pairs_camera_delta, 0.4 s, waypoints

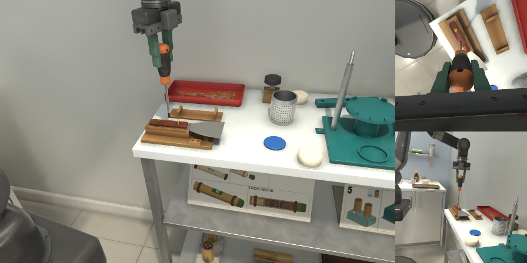R -83 -174 708, 5 81 58, 60 -49 64, 31. Base. Camera 492, -5 -82 -58

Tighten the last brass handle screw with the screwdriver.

position x=+14 y=+2 z=+0 rotation rx=-2.7 ry=-42.4 rz=-29.7 grip=-9 | base forward=+0 left=+0 turn_left=+0.0
